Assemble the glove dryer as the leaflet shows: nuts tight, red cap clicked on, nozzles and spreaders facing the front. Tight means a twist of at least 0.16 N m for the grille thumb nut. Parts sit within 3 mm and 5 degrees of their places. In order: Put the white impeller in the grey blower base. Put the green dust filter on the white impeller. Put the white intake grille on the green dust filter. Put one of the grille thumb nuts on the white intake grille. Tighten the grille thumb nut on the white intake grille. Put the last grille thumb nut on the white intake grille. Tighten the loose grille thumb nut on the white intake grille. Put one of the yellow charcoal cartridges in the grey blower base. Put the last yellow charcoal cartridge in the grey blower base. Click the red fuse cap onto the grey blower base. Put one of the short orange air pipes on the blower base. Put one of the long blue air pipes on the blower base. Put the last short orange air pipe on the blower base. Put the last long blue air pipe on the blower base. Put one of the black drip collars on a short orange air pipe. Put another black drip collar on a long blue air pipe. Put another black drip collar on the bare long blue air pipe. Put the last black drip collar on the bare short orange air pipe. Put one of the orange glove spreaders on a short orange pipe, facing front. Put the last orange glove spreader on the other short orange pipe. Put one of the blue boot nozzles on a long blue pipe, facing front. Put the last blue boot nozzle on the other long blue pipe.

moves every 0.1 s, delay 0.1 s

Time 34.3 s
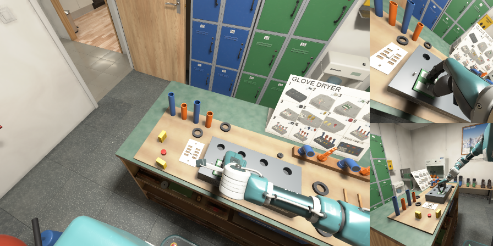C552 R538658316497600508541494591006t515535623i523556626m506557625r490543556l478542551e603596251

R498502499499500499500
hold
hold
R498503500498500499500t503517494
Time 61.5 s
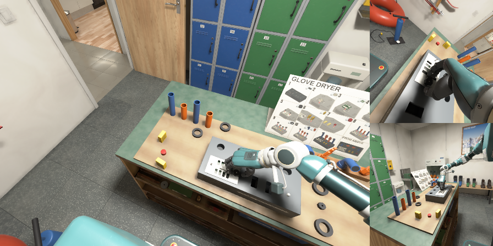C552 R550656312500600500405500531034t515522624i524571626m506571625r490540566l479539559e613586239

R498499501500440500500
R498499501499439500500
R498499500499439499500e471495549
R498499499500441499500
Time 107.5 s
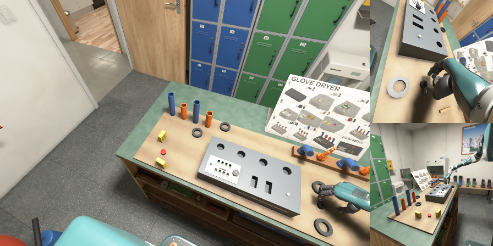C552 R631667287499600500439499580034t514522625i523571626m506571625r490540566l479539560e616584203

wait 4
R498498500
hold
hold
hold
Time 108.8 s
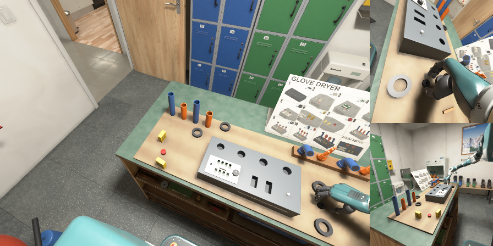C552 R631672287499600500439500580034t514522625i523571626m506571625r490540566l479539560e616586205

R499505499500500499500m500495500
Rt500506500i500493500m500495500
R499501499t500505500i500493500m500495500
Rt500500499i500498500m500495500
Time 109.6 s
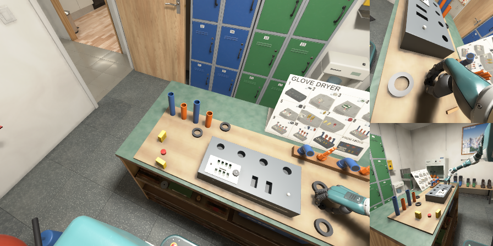C552 R632676287500600500439500580019t515529625i524562626m506564625r490540566l479539560e615588206

R498494500m500496499r500500497l501500497
R498484500i499494498r500500497l501501498
R498473500l501501498
R498465499r500500497l500500498
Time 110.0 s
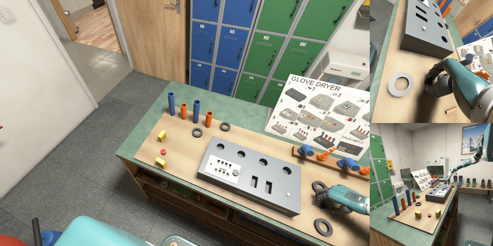C552 R631675287500600499439500580017t515530624i524562626m506564625r490540562l479540556e615587205

R498461499
R498459500r500501497l500500498
R498464500
R498472500
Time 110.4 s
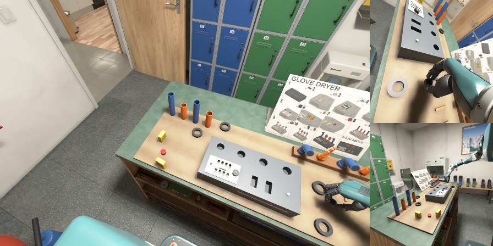C552 R631659287500600500440500580017t515530625i524562626m506564625r490540559l479540554e618579200

R498483499r500501498l500501498
R499492499
hold
R499499500r499501499
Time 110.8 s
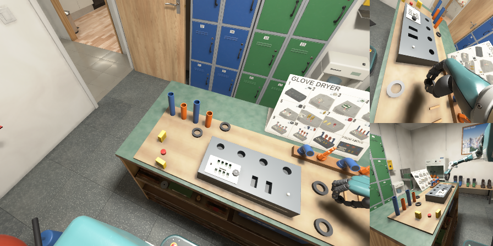C552 R631651287500600500440500580017t515530625i524562626m506564625r490542557l478541551e619575198

R498499500
B500501500
B500509500
B500523500
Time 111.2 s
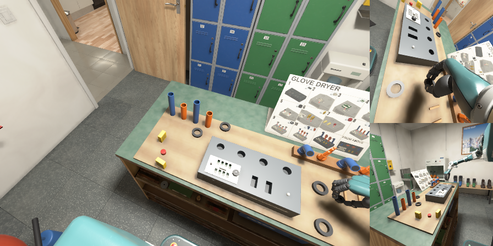C552 R631651287500600500440500580017t515530625i524562626m506564625r490542556l478541551e619575198

B500540500
B500552500
B500559500
B500558500
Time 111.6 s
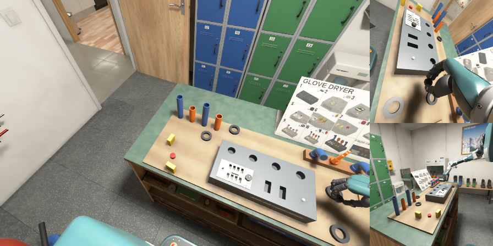C552 R630651287500600500440500580017t515530625i524562626m506564625r490542556l478541551e617574199

B500551499
B500539499
B500523499
hold
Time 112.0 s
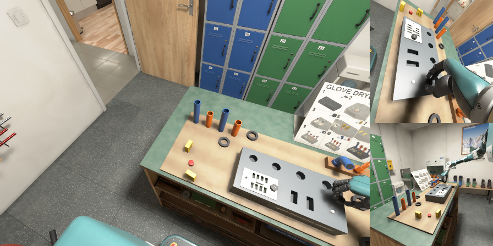C552 R633651286500600499440501580017t515530625i524562626m506564625r490542556l478541551e622575197

hold
hold
hold
hold
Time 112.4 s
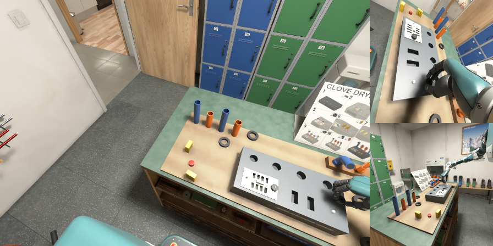C552 R632651287500600500440500580017t515530625i524562626m506564625r490542556l478541551e618575199

hold
hold
hold
hold
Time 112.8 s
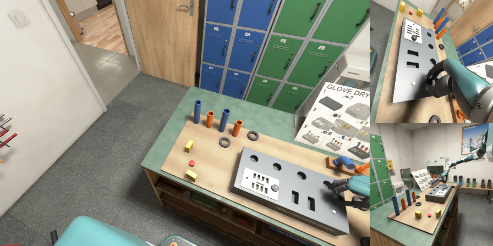C552 R632651287500600500440500580017t515530625i524562626m506564625r490542556l478541551e619575198

hold
R487498503500496500500
R475496506500490500500
R461494511500484500500
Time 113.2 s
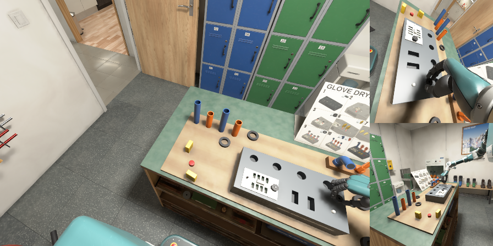C552 R629651288500600500437500577017t515530625i524562626m506564625r490542556l478541551e618575199

R452493514500480500500
R445493515500478500500
R443492516500477500500
R443492516499477500500
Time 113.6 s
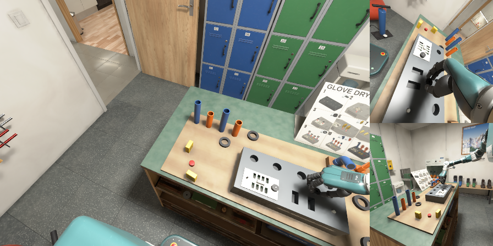C552 R610648293500600500418500557017t515530625i524562626m506564625r490542556l478541551e618579203

R443492516499477500500e497515530
R443493516500477500500e496515533
R443492516500477500500e494516536
R442493516500477501500e491518539
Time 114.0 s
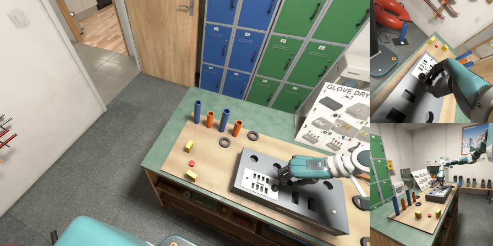C552 R587645300501600500404501527017t515530625i524562626m506564625r490542556l478541551e617585214

R443493516500477501500
R447498515500478500500
R454504513500481500500
R471511508500488500500
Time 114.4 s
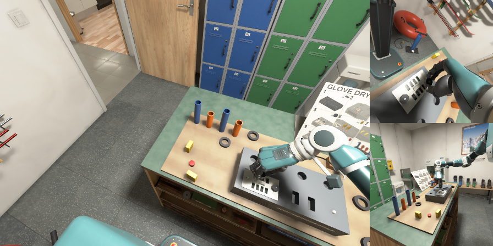C552 R568643305500600500400500499017t515530625i524562626m506564625r490542556l478541551e613592230

R487514503
R497511500t502512497i499493498m500495498r500501500l500501500
R498506499
R498502499500500500500
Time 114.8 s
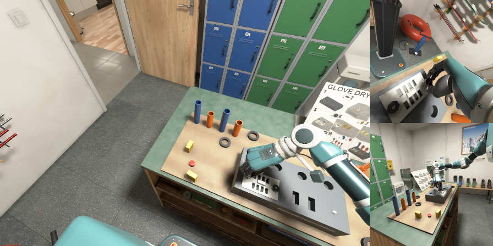C552 R560647307500600500401500489017t515530625i524562626m506564625r490543556l478542551e609596236

R498501500
hold
hold
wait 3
R499500499
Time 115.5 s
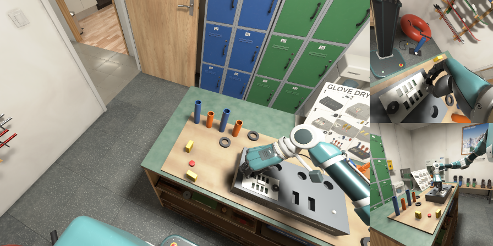C552 R560648307500600500401500489017t516530625i524562626m506564625r490543556l478542551e609596237

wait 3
R498504499501500499500
R497509499502500499500
R496511499502499499500
R496509500502499499500
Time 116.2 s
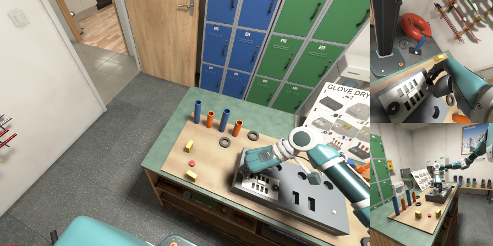C552 R560651307501600501401501488017t516530625i524562626m506564625r490543556l478542551e609597236

R497505500502500499500
hold
Rt501513496i498493498
hold
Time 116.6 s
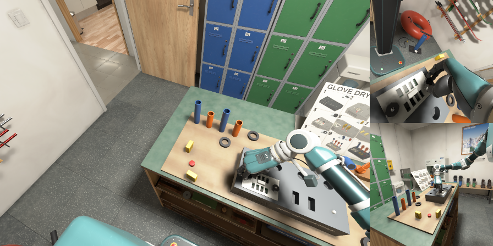C552 R559652308502600503401502488017t516530625i524562626m506564625r490543556l478542551e608598236

hold
R499502500
R499504500t502514496i499492497m500494497
R499506500t502515495i498491497
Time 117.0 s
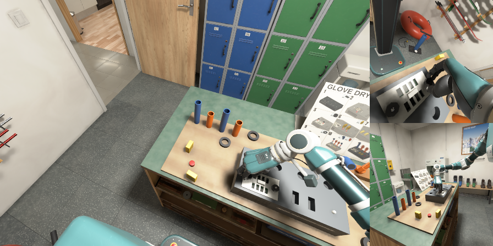C552 R559653308502600503401502488017t516531624i524562626m506564625r490543556l478542551e608598236

R499500500
R499499499t501515496m500494498
hold
hold
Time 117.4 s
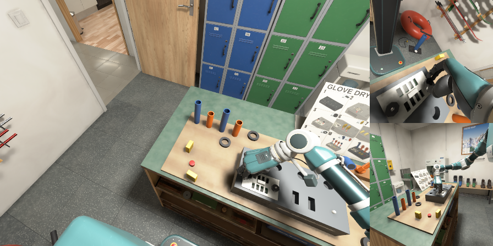C552 R560653308502600503401502488017t516531624i523562626m506564624r490543556l478542551e608598236

hold
hold
R498497500
R498494500
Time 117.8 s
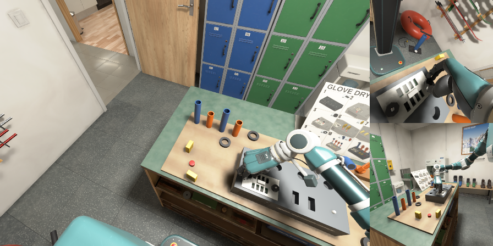C552 R559652308502600503401502488017t516531624i523562626m506564625r490543556l478542551e608598236

R498494500
R499496499499500499500
hold
R499498500
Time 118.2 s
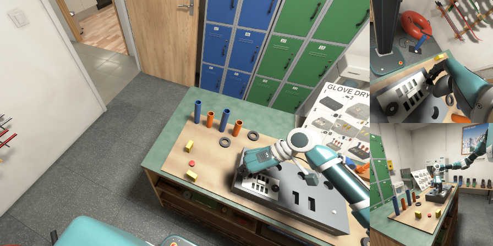C552 R559651308502600503401503488017t516531625i523562626m506563625r490543556l478542551e608597236

hold
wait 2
R499501499
R499503499500500501500
R500505499499500501500
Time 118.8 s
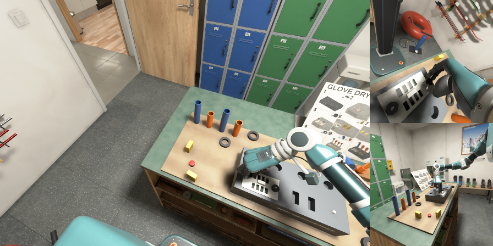C552 R559651308503600502401503488017t516531625i523562626m506563625r490543556l478542551e608597236

R500506499
R499506499
R498506499
R498506499
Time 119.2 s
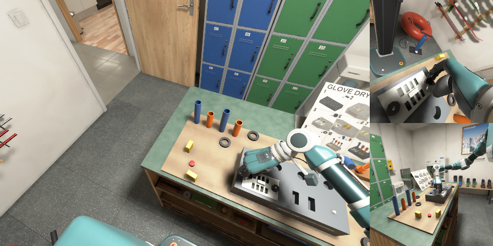C552 R560653308502600501401502488017t516531625i523562625m506563625r490543556l478542551e608598236

R498506499
R498506500t500515495
R498504500
R499499500
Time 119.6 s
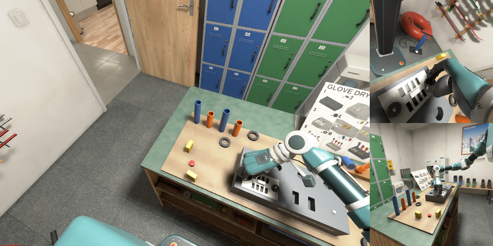C552 R560655308502600501401502488017t516530625i523562626m506563625r490543556l478542551e607599236

hold
hold
hold
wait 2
R498500500499509501500
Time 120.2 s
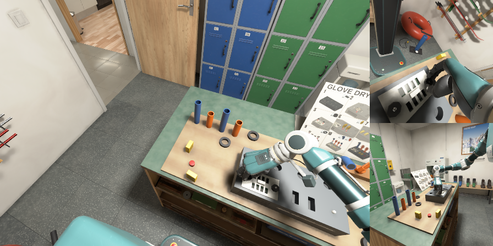C552 R560655308502600501401502488017t516531624i523562626m506563625r490543556l478542551e608599236

R499500500499520502500
R499500500499533502500
R498500500500543500500
R498500500500550500500
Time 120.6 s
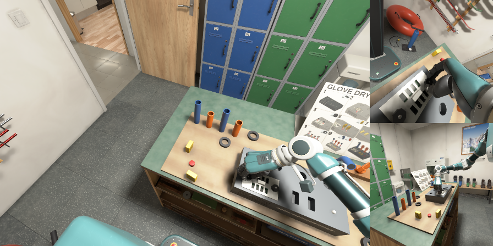C552 R560655308500600500401500513017t515531624i523562626m506564625r490543556l478542551e609599231

R497500500501553500500e499507460
R497500500501555500500e481528459
R497501500501556500500e467542463
R497501500501557500500
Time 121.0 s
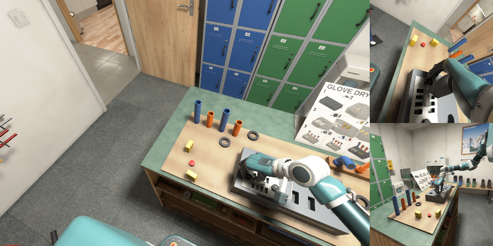C552 R559655308500600500434500575017t514530624i523561626m506564625r490543556l478542551e607603216

R498501501501558499500e454543484
R498501501500558499500
R498501501500558499500t503515496i499493498
R498501500500555499500
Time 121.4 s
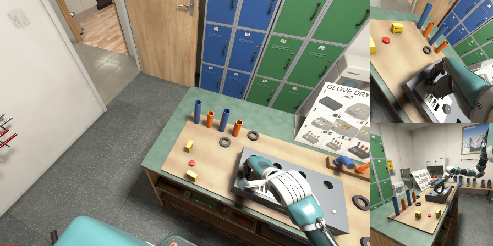C552 R560655308499600500508500600017t513530624i523561625m506564625r490543556l478542551e590621208

R499501500500551499500t503512497i499494498m500495498
R498501500500541500500t501505499i500498499m500498499
R498501499499531500500t500499500i499500500m500501500
R498501499499517499500t500499500i500501500m500501500
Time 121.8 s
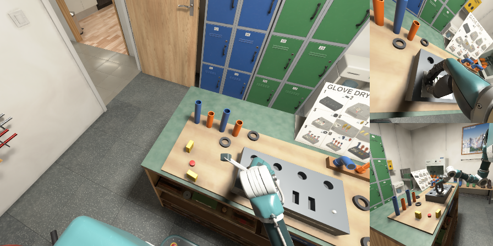C552 R560655308499600501570500571017t512530624i524561626m506564625r490543556l478542551e567633214

Rt501498500i499502500m500501500
R498500499499501499500t501498500i500502500m500502500
Rt501495500i500507500m500505500r500499501l500500501
Rt501494500i500510499m500507500r500498503l501498503
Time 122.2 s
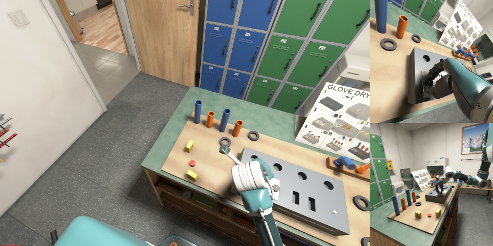C552 R560655308500600501580499560021t512528624i523563626m506566625r490543556l478542551e562635217

Rt502496500i500508499m500504500r500497505l501498506
Ri500503500m500501500r500499506l500499503
Rr500499504l501498503
Rl501499503
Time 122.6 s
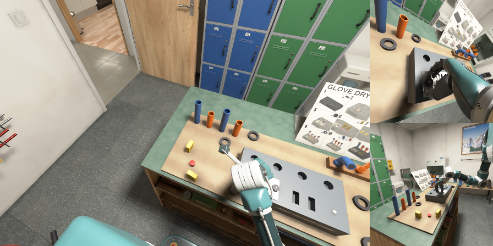C552 R560655308500600500580500560034t514523624i524573625m506572625r490541560l478540555e562635217

R499499499500495500500i500499500r500500502l501499503
R500499498500486501500r500500502e519494490
R501500498500474501500r500500502l500500502
R501500498500461500500r500500502l500500501
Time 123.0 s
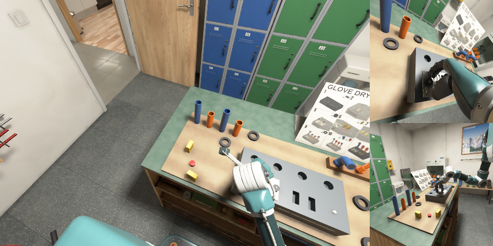C552 R560655308500600500578500563034t515523624i524572625m506571625r490540564l479539558e565634215

R499500499500450500500
R498499499500443500500
R499499500500440501500
R499498500500440501500
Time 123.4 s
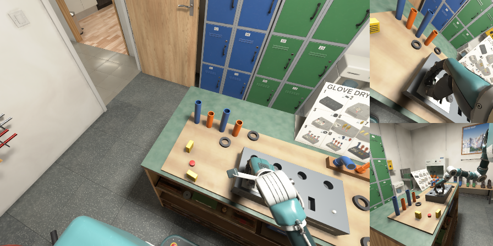C552 R560655308500600499521500598034t515523624i524571625m506571625r490540566l479539560e585624208

R500498500500442501500
R500498500500444501500
R500499501500444501500
R499499501499442502500e508489537
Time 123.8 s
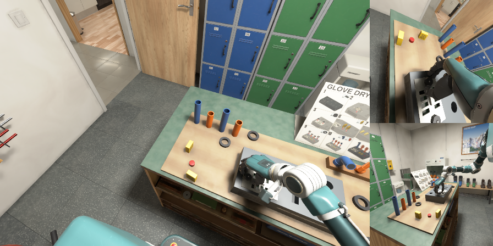C552 R560655308501600499443501582034t515523624i524571625m506571625r490540566l479539560e604607213

R498499501499440502500
R498498500500438502500
R498499500500438501500
R498499500499438500500
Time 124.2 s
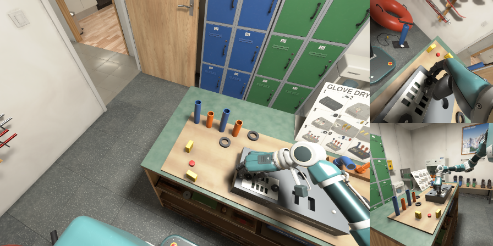C552 R560655308500600500401500514034t515523624i524571625m506571625r490540566l479539560e605604229

R497499500499438500500
R497498501499438500500e489480554
R497499500499439500500e496464553
R498499500499442500500e498453551
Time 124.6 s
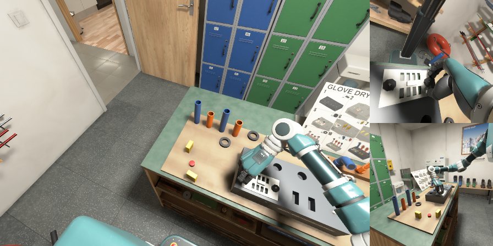C552 R560655308500600501425500434034t515523624i524571625m506571625r490540566l479539560e600601250

R499499499499448500500e495457543
R499498499500459500500e494467531
R499499499500471499500
R499499499500485499500
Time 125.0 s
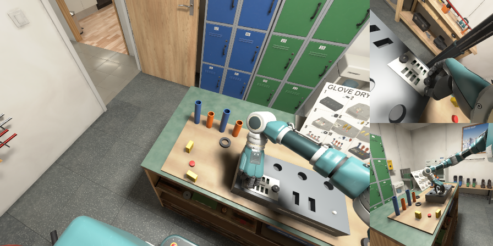C552 R560655307500600500487500401034t515523624i524571625m506571625r490540566l479539560e600584266

R499500499
hold
R499501500500500500500
hold
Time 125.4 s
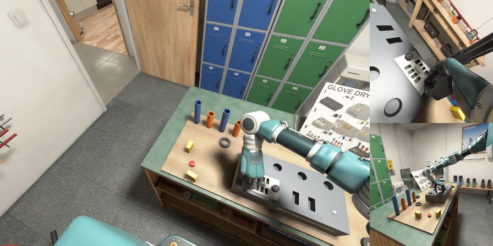C552 R560655308500600500501500400034t515523624i524571625m506571625r490540566l479539560e598583268

hold
hold
R498500499t500504500i500495500m500496500
R498501500
Rt500504500i500495500m500495500
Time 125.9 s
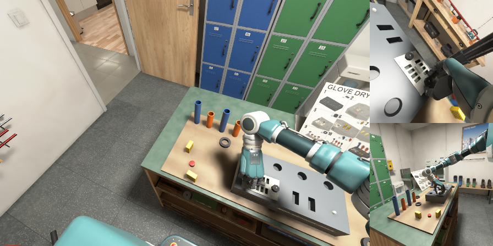C552 R560656308500600500501500400032t515523624i524570625m506571625r490540566l479539560e598583268

R499500500499502500500t500504500i500495500m500495500
R499500499499510500500i500499500e502499498
R499500499500521500500t500503500m500495500
R500500500501535500500t500504500m500495500
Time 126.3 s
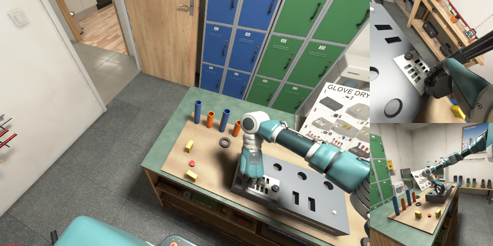C552 R560656308500600499496499400022t515528624i524566626m506564625r490540566l479539560e598583268

R499500499500545500500m499500500
R500499499500554500500t501500500i500499500m500499499e520505469
R499499499500559500500t501505499i500496499m500496498r500500499l500500499
R500499498500561500500t503511497i499494499m500493498r500500497l501500497
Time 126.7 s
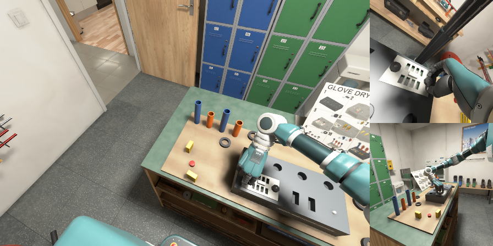C552 R560656308500600500441500419020t514530624i524566626m506563625r490540566l479539560e604585260

R499500497500561500500t503514496i499492498m500492497e524501450
R499500497500562500500r500500497
R499500497500561500500t504515496i499493498m500493498r500500497l501501497
R499499497501555500500
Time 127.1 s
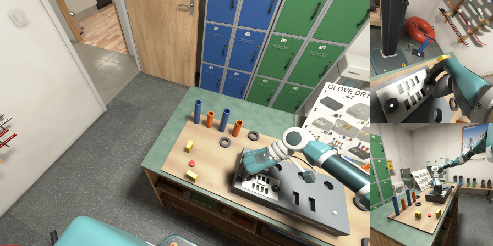C552 R560656308500600499402500480017t513530624i524564625m506561625r490540563l479539557e613585241

R498499497501548500500t505515496r500500497e511490465
R497500497500544500500r500501497l500500498
R496500497500543500500e500509471
R496500496501542500500r500501497l500500498e491527467
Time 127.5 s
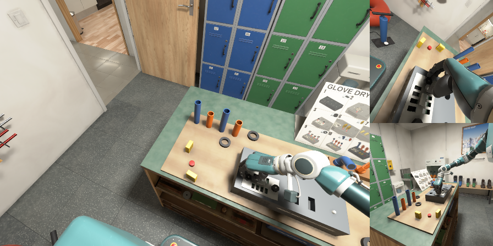C552 R560656308500600499419500558017t514531624i524564625m507561625r490540560l479540554e618582227

R495500496501543500500e483540467
R495500497500545500500e479541475
R495500497500548500500t505514496r499501499l500501499
R495501498500553499500
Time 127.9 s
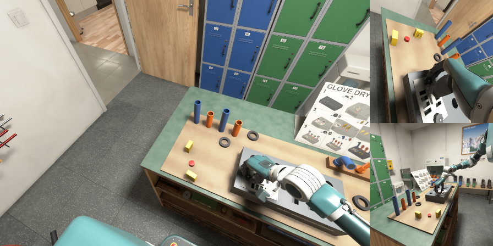C552 R560656308499600500466500594017t513531624i524564625m506561626r490541557l479540552e612595215

R495501499500558499500
R495500499501558499500r500502499l500501499
R495500500501554499500t505512496i499494498m499494497r500501499
R495500500500545499500t502505499i500497499m500498499
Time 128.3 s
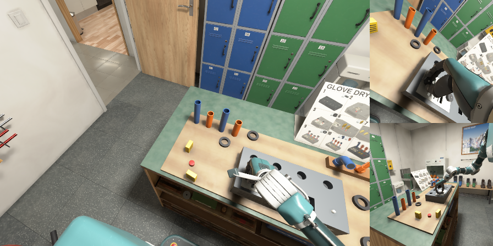C552 R560656308499600500541500591017t514531624i524564625m506561626r490542556l478541551e598614216

R496500500500534499500t500499500i500501500m500501500r500499501l500499501e468522519
R496500500500520499500t500499500r500499501e482511513
Rt501498500i500502500m500501500
Rt501498500i500503500m500502500
